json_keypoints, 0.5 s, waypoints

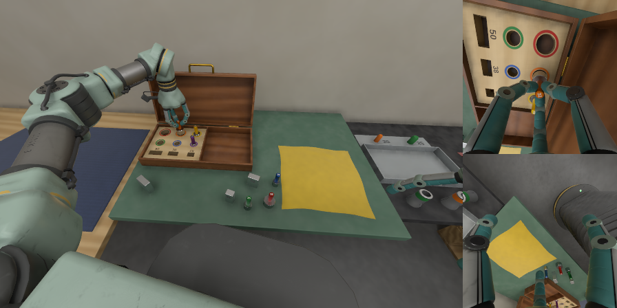R 336 -333 1058, 0 1 -100, -50 87 0, 142, tips 0 -82 147, 71 41 147, -71 41 147. L 604 375 935, 0 1 -100, 64 77 0, 8, tips 0 11 146, 10 -6 146, -12 -6 146. Base. Head 15 48. Camera 102 20 1388, 64 17 -75, 25 -97 0
{"right": {"points": [335.8, -333.4, 1177.6, 376.0, -403.1, 1057.2, 295.4, -262.5, 1058.0], "thumb": [0.0, -81.8, 146.7], "index": [70.7, 40.7, 146.7], "middle": [-70.8, 40.7, 146.7]}, "left": {"points": [604.4, 373.9, 1055.2, 612.8, 385.5, 935.3, 595.0, 363.8, 935.2], "thumb": [0.0, 11.1, 145.9], "index": [9.7, -6.2, 146.1], "middle": [-11.8, -6.4, 146.1]}, "base": [0.0, 0.0, 0.000], "head": [0.255, 0.839]}

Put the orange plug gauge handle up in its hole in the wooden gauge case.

{"right": {"points": [335.6, -333.5, 1177.6, 375.8, -403.1, 1057.2, 295.2, -262.5, 1058.1]}, "left": {"points": [603.9, 374.0, 1042.9, 614.8, 388.4, 922.9, 592.3, 361.0, 922.9], "thumb": [-1.0, -9.9, 132.8], "index": [-16.3, 9.7, 125.2], "middle": [15.9, 8.7, 125.2]}, "base": [0.1, -0.1, -0.001], "head": [0.252, 0.839]}
